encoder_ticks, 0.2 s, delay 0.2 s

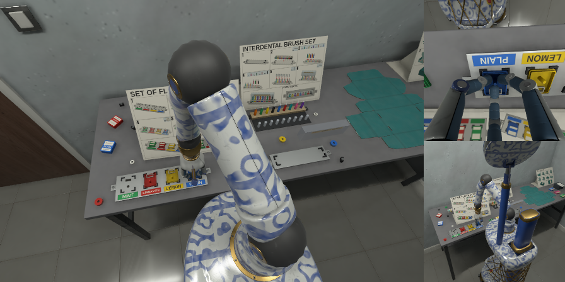R joints -28 39 -4 129 11 12 -43, 374 147 30, 0 0 -100, 52 85 0, 12, tips 0 -13 147, 13 8 147, -12 7 147. Torso joints 569. Base. Head -10 57. Camera 9 139 801, 54 -10 -83, -17 -98 0
1725,2490,2006,3513,2171,2189,1554,12,0,-13,147,13,8,147,-12,7,147,569,0,0,2048,1935,2692

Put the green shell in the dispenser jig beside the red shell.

1723,2468,2001,3519,2167,2205,1555,14,0,-15,147,13,7,147,-13,8,147,569,0,0,2048,1935,2692
